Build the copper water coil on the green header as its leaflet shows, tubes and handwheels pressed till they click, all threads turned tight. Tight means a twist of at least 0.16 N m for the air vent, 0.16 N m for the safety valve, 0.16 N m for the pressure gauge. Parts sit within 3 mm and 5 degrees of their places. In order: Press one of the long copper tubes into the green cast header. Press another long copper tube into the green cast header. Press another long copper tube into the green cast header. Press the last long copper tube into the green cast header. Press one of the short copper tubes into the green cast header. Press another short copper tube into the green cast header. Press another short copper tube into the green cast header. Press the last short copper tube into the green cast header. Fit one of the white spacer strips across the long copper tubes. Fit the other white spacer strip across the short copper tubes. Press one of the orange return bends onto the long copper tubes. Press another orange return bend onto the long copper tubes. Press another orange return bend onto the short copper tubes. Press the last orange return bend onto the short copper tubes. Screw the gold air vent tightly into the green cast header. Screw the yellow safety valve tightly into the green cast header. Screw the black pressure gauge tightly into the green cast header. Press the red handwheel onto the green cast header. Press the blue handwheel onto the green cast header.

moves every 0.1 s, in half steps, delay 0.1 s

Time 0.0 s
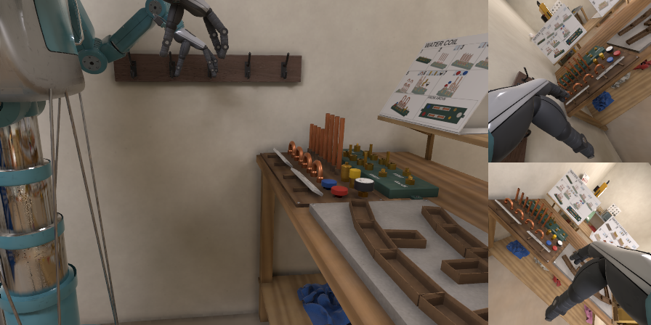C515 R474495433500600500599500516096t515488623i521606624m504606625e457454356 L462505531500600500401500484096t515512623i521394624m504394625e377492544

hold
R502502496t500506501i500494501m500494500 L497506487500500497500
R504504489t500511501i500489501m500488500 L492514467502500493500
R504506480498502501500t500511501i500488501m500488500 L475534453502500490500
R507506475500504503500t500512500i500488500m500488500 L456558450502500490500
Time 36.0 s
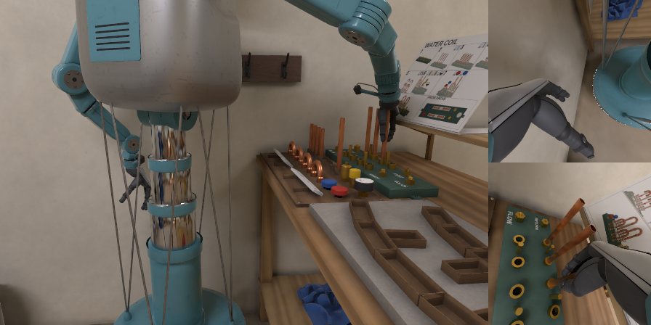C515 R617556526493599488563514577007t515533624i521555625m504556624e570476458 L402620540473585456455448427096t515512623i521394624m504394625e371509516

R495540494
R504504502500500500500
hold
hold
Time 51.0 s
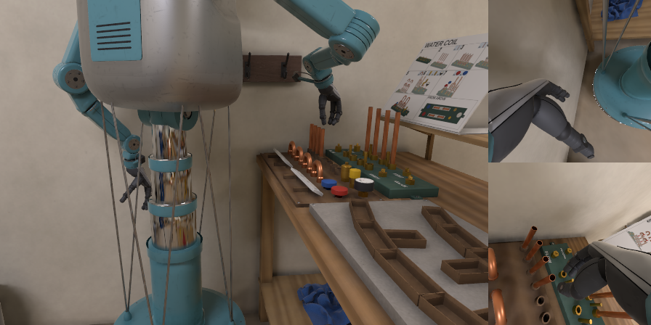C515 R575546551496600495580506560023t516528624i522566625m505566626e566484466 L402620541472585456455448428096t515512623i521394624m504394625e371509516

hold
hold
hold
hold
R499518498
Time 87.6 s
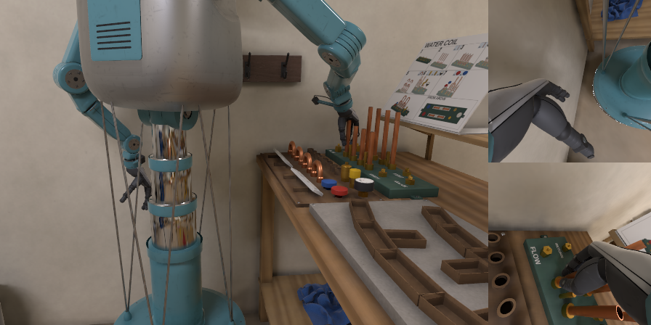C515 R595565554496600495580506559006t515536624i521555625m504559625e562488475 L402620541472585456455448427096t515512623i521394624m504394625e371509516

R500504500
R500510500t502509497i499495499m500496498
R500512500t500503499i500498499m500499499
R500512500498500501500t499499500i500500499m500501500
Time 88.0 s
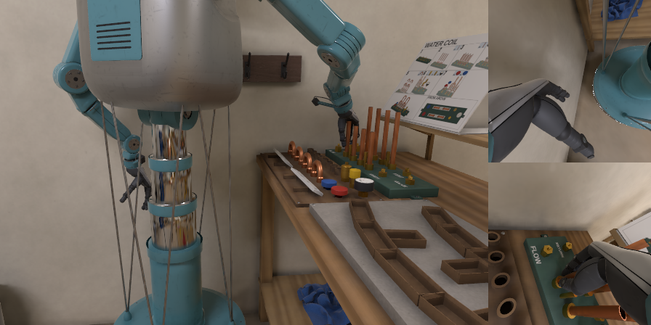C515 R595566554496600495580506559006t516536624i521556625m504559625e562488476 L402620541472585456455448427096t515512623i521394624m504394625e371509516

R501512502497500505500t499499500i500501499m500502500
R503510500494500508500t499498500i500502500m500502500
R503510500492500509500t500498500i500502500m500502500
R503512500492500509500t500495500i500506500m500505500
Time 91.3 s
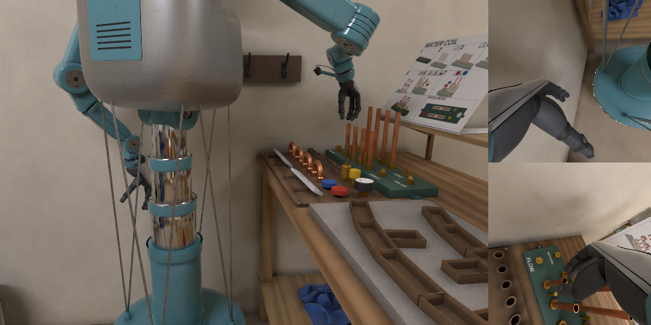C515 R592541555489599490582514556026t515526624i521567625m504567625e569478474 L402620541472585456455448427096t515512623i521394624m504394625e371509516

R423540488503528495500
R412552487503530495500
R406554487503530492500
R406554487505532490500
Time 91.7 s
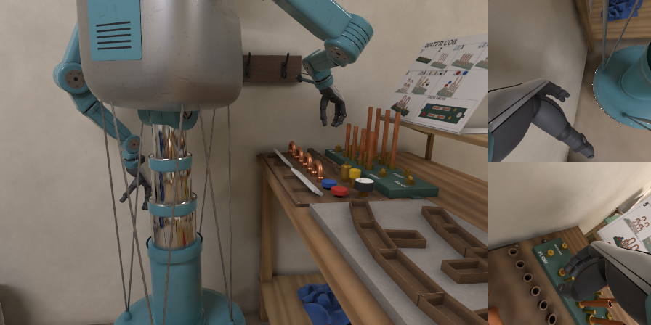C515 R576549552492600495592509539027t515526624i521568625m504568625e565484472 L402620541472585456455448427096t515512623i521394624m504394625e371509516

R409554487503532492500e453550520
R412552487505530493500
R424544489505526493500
R441534491503520495500
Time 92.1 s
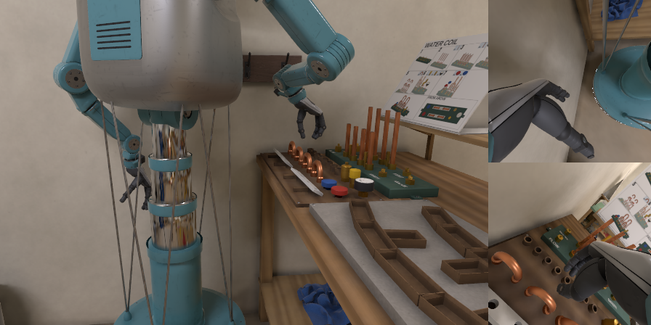C515 R557559549498600499598502518027t515526624i521568625m504568625e556495476 L402620541472585456455448427096t515512623i521394624m504394625e371509516

R463522495500512497500
hold
hold
hold
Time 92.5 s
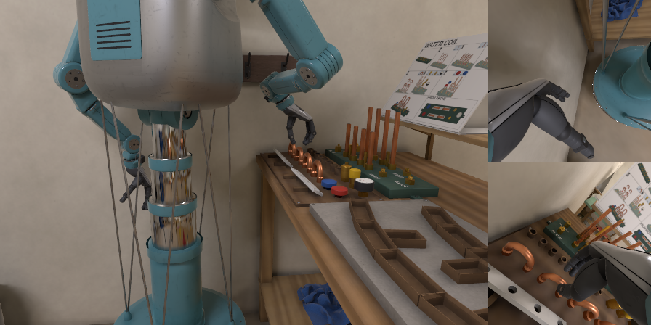C515 R551563548500600500599500510027t515526624i521568625m504568625e549500478 L402620541472585456455448427096t515512623i521394624m504394625e371509516

hold
hold
R500514500
R500526500t500502500i500497500m500498500
R499528498t500508500i500492500m500492500
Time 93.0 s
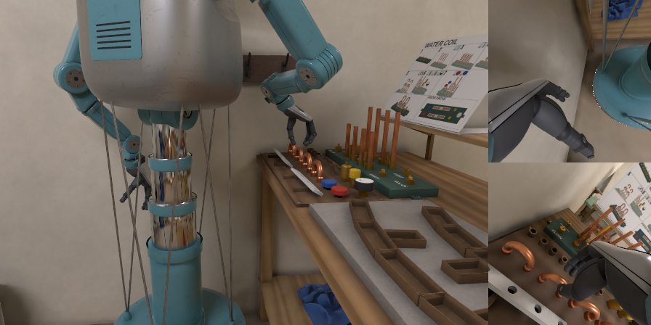C515 R551565548499600500599501510027t515526624i521568625m504568625e549500478 L402620541472585456455448427096t515512623i521394624m504394625e371509516

R498522501t500504500i500495500m500497500
Rt500504499i500497499
R500504500t500500501i500498500m500498500
Rt500502500i500496500m500495500
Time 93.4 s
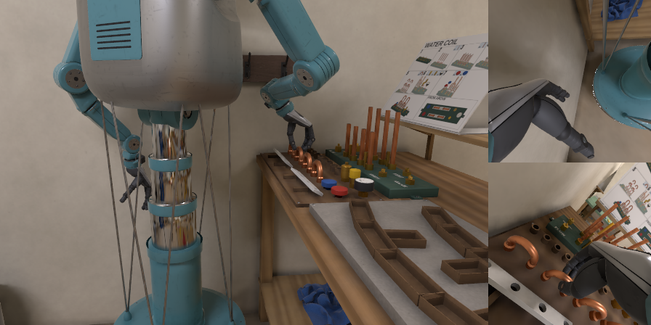C515 R551569549499600500599501510016t515531624i521562625m504564625e547502478 L402620541472585456455448427096t515512623i521394624m504394625e371509516

hold
Rt500505500i500496500m500495500
Rt500502500i500499500m500500499
Rt501507498i500496498m500499499
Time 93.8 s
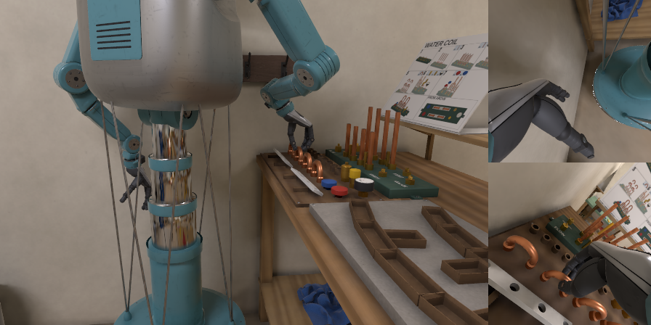C515 R551569548500600500599500510012t515532625i521559626m504559626e547502478 L402620541472585456455448427096t515512623i521394624m504394625e371509516

Rt501511496i499493497m500498498
hold
Rt501511497i499492498m500496499
Rt501510497
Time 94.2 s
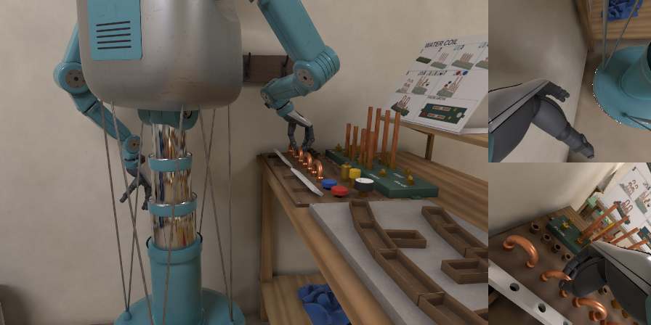C515 R551569548500600500599500510010t515534624i521559625m504559625e547502478 L402620541472585456455448427096t515512623i521394624m504394625e371509516

hold
hold
R500484500
R503470500
R515468502
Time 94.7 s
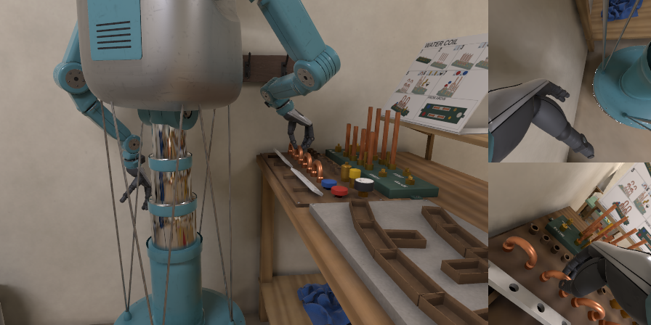C515 R551566548500600500599500510010t515533624i521558626m504559625e548501478 L402620541472585456455448427096t515512623i521394624m504394625e371509516

R527478503e521484500
R541498504
R549516505500500497500
R546522504
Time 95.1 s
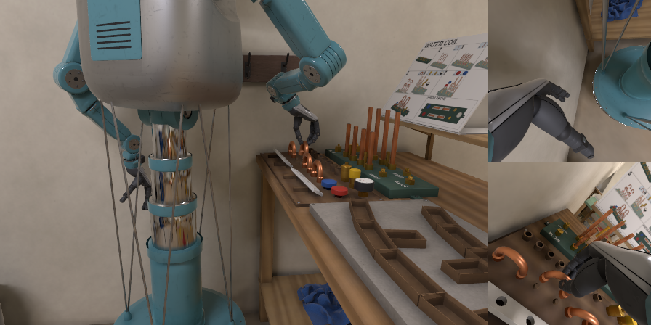C515 R557564549500600500599500510010t515533624i521559626m504559625e551499478 L402620541472585456455448427096t515512623i521394624m504394625e371509516

R532518503
R517514501
R506510500
R500506500
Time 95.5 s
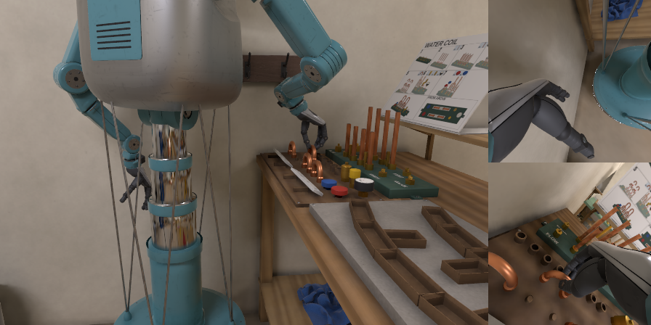C515 R564568550501600500599499510010t515533624i521559626m504559625e552498478 L402620541472585456455448427096t515512623i521394624m504394625e371509516

R500504500
R500504500
hold
hold
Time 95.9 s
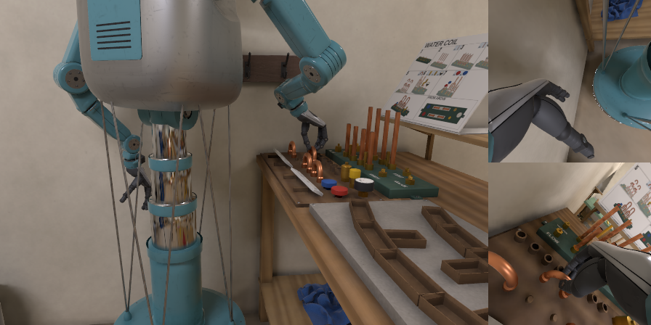C515 R564568550501600500599499510010t515533624i521559626m504559625e551498478 L402620541472585456455448427096t515512623i521394624m504394625e371509516

Rt500508498i500494498m500497499
Rt500503499i500498499m500499499
Rt500499500i500501500m500501500
Rt500499500i500502500m500502500
Rt500498500i500502500m500502500
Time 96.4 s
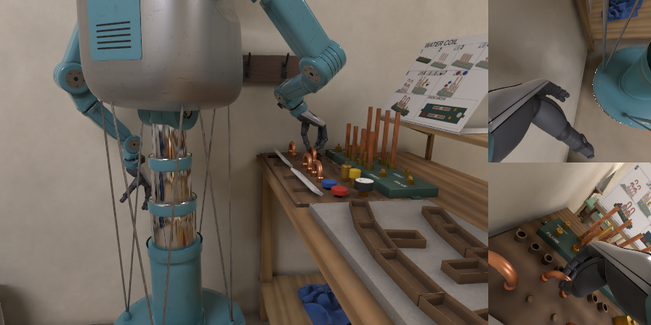C515 R563569550501600500599499510012t515532624i521559626m504559625e551499478 L402620541472585456455448427096t515512623i521394624m504394625e371509516

Rt500498500i500503500m500503500
Rt500494500i500507500m500506500
Ri500507500m500506500
Rt500497500
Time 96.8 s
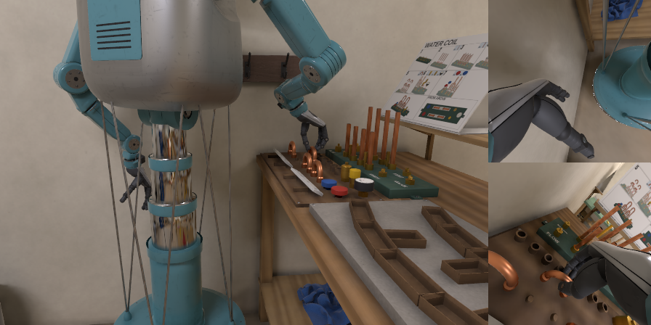C515 R563569550501600500599499510019t515529624i521563626m504563625e551499478 L402620541472585456455448427096t515512623i521394624m504394625e371509516

hold
hold
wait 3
R500496500
R500476500
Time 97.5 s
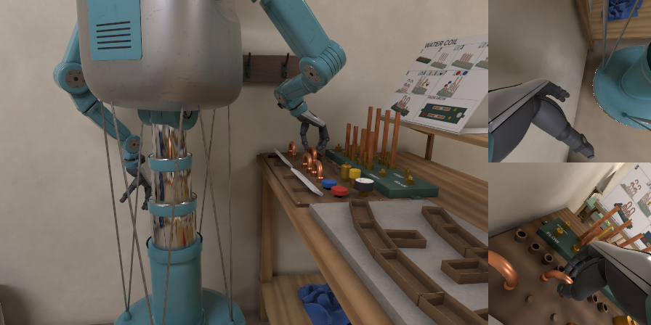C515 R563569550501600500599499510027t515526624i521568626m504567625e551499478 L402620541472585456455448427096t515512623i521394624m504394625e371509516

R500454500
R500446500
R500452500
R500472500
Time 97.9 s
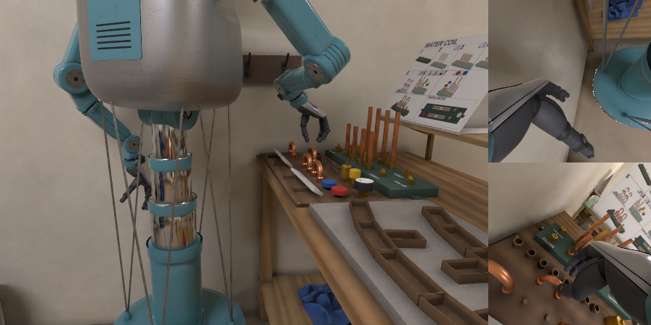C515 R563560550501600500599499510027t515526624i521568626m504567625e554497477 L402620541472585456455448427096t515512623i521394624m504394625e371509516

R500490500
hold
R500500500
hold
Rt500498500i500502500
Rt500491502i499511502m501493496
Rt500477502i497524502m501481478
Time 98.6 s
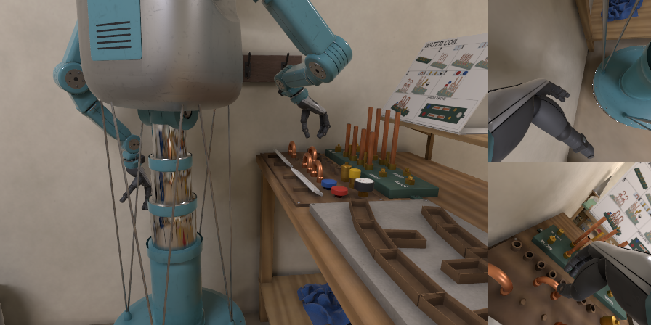C515 R563557550501600500599499510027t515526624i521568626m504567625e555496477 L402620541472585456455448427096t515512623i521394624m504394625e371509516

Rt500468500i495531499m502479463
Rt501471497i496525496m503487460
Ri497514496m502495472
Rm500497489
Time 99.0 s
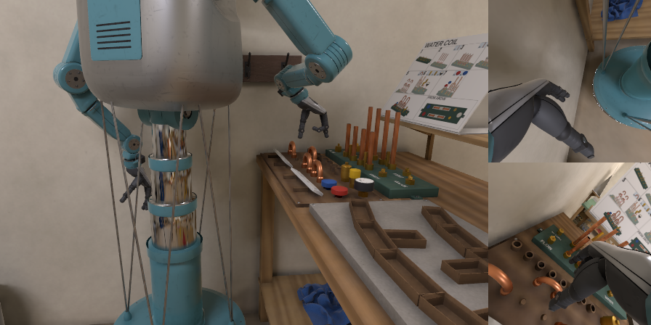C515 R563557550501600500599499510062t515495625i516600626m506545589e555496477 L402620541472585456455448427096t515512623i521394624m504394625e371509516

Rt500497499m500499494
hold
R497502500t500509501i500495501
R494504502t500515501i500489501
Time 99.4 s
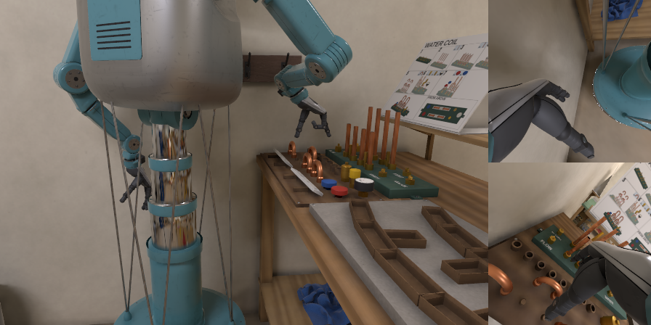C515 R563557550501600500599499510071t515488623i515605624m506544575e555496477 L402620541472585456455448427096t515512623i521394624m504394625e371509516

R490508504t500515499i500488501
R487510503t500512494i500491499
R484512503t500511487i500491490e495504510
R481514503t500511484i500488484e494504511
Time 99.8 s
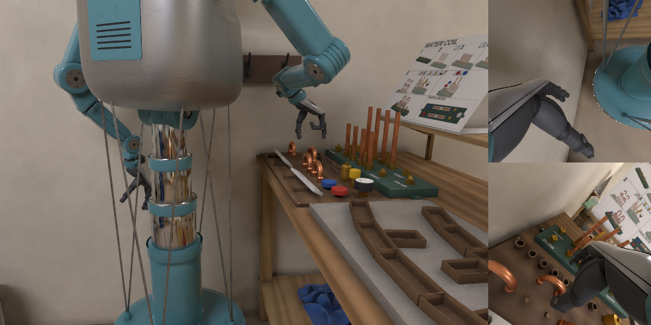C515 R562559550501600500599499510047t516505622i515591625m506544574e553497477 L402620541472585456455448427096t515512623i521394624m504394625e371509516

R478516506t501509488i501489484
R474518507t500505494i501492491
R473520508t500503498i500497497
R471520507t500502499i500500499
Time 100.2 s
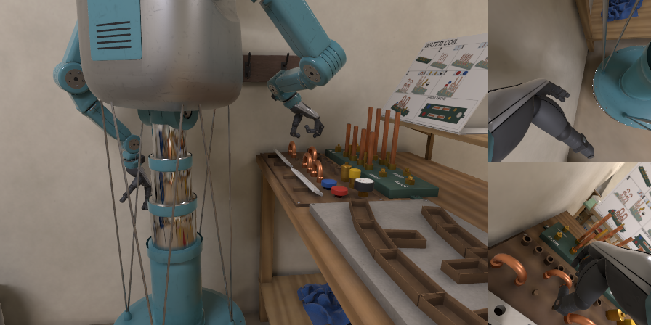C515 R557562551501600500599499510028t516517607i516577608m506544574e551498479 L402620541472585456455448427096t515512623i521394624m504394625e371509516

R470522508t500505499i500499499m500500499
R470522508t500501500m500499500
R470522508t500502500i500496499m500500499
R471522507t501503500i501494499m500500497
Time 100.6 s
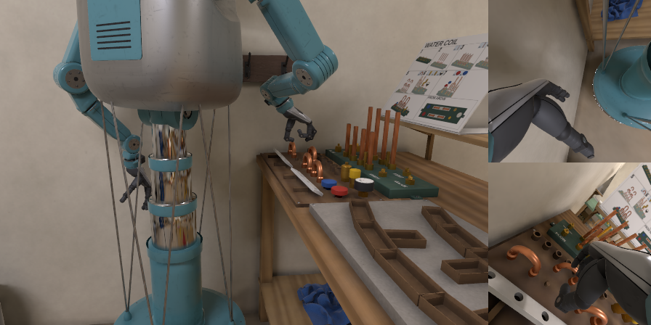C515 R551566553501600500599499510024t516521606i516575607m506544574e547501482 L402620541472585456455448427096t515512623i521394624m504394625e371509516

R473520508t500499500i500500501m500500501
R474520507
R474518507
R478516506
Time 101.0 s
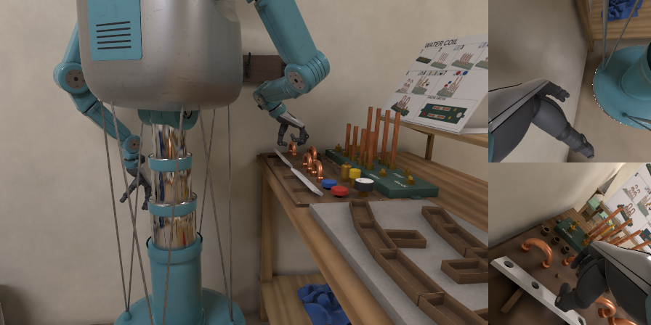C515 R545571554501600500599499510023t516521606i517573608m506543574e542504485 L402620541472585456455448427096t515512623i521394624m504394625e371509516

R481512506
R484512503
R487510503
R490508504
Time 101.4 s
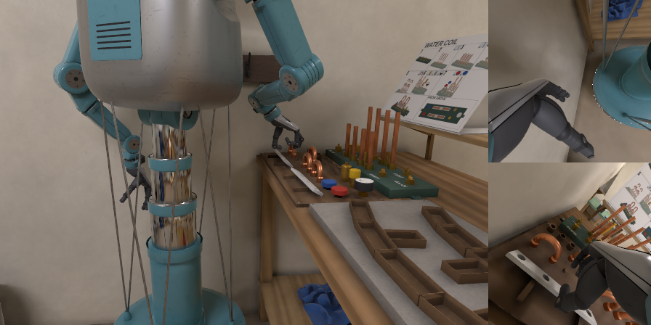C515 R541574555501600500599499510024t516520606i516574608m506543575e539505486 L402620541472585456455448427096t515512623i521394624m504394625e371509516

R494504502
hold
hold
R492512499500502503500e497500505
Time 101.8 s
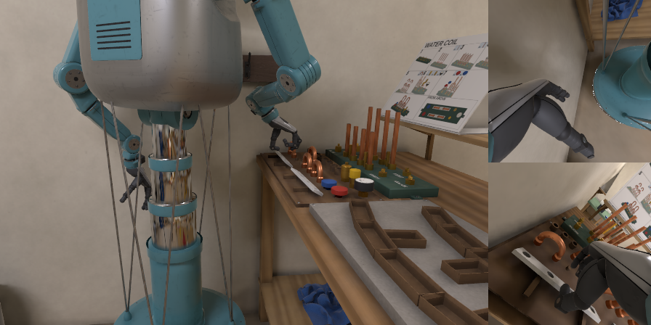C515 R539575556501600500599499510024t516520606i516574608m506543575e538506487 L402620541472585456455448427096t515512623i521394624m504394625e371509516

R486524499e491502508
R489528499
R497526500
R506518500
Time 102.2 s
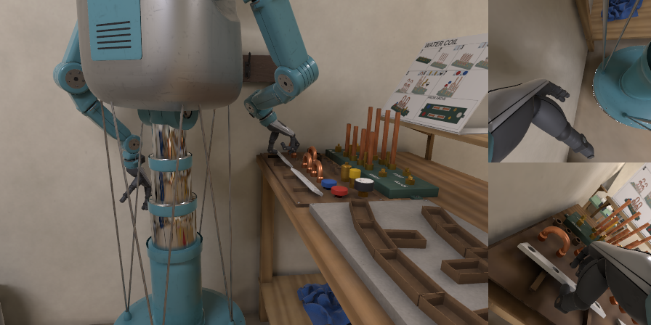C515 R537579556500600500600500510024t516520606i516574608m506543575e536506488 L402620541472585456455448427096t515512623i521394624m504394625e371509516

R513510502
R518504503
R517502501
R504500499
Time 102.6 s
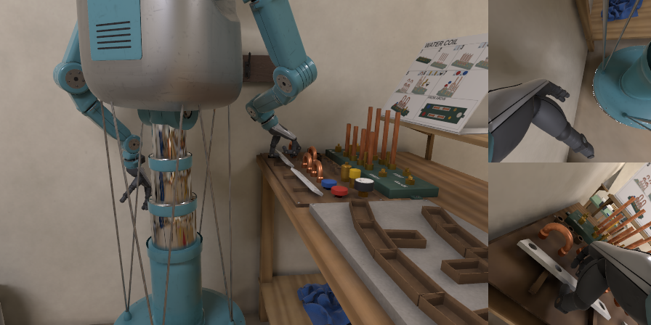C515 R540581556500600500600500510024t516520606i516574608m506543575e536506489 L402620541472585456455448427096t515512623i521394624m504394625e371509516

R493498498
R492498499
R496498501
hold
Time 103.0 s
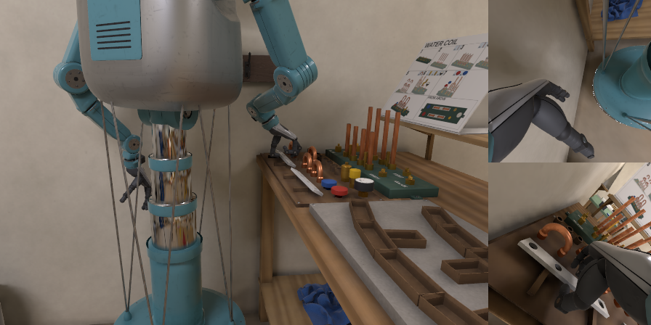C515 R540581556500600500600500510024t516520606i516574608m506543575e536506488 L402620541472585456455448427096t515512623i521394624m504394625e371509516

hold
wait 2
R501504502500498500500
R504508502
R506506500
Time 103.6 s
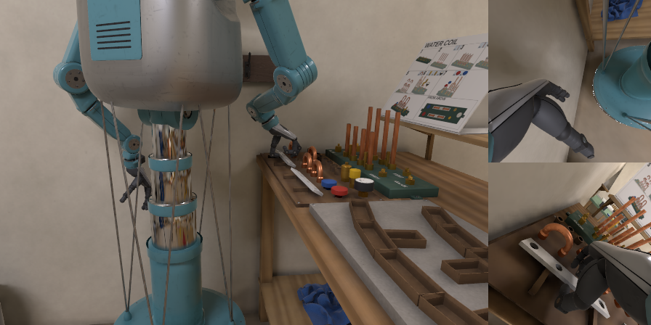C515 R540582556500600500599500510024t516520606i516574608m506543575e536506489 L402620541472585456455448427096t515512623i521394624m504394625e371509516

R506500500
R502496499
R493494498
R493496498
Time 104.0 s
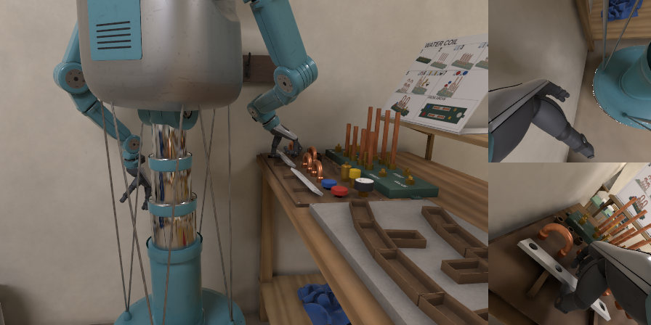C515 R540582556500600500599500510024t516520606i516574608m506543575e536506489 L402620541472585456455448427096t515512623i521394624m504394625e371509516

hold
hold
R498498501
hold
R503504500
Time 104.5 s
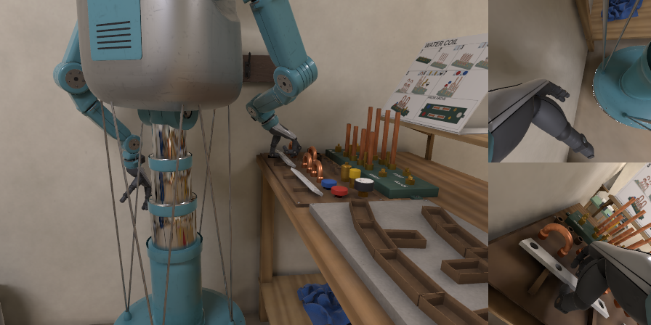C515 R539581556500600500599500510024t516520606i516574608m506543575e536506488 L402620541472585456455448427096t515512623i521394624m504394625e371509516

R506508500
R506506500
R504500502
R500496500
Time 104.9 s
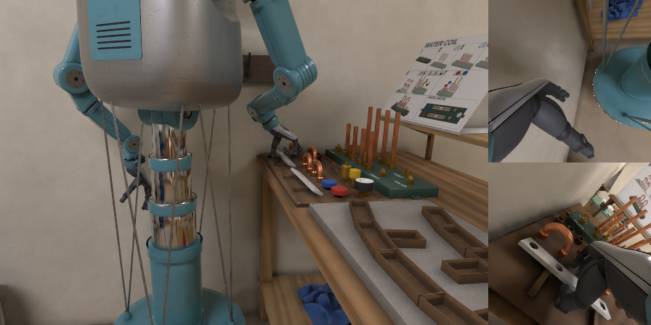C515 R540582556500600500599500510024t516520606i516574608m506543575e536506489 L402620541472585456455448427096t515512623i521394624m504394625e371509516

R494494500
R493496498
hold
hold
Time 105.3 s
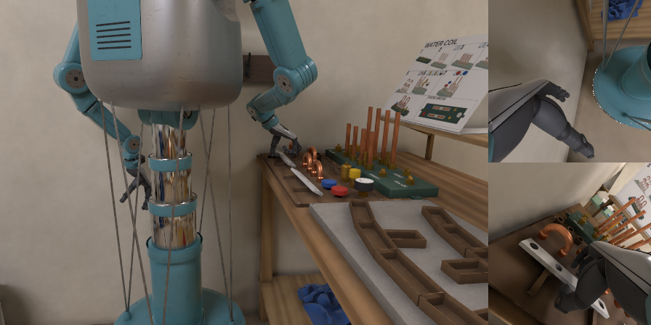C515 R539581556500600500599500510024t516520606i516574608m506543575e536506488 L402620541472585456455448427096t515512623i521394624m504394625e371509516

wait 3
R503504500
R506508500
R506504500
R504500502
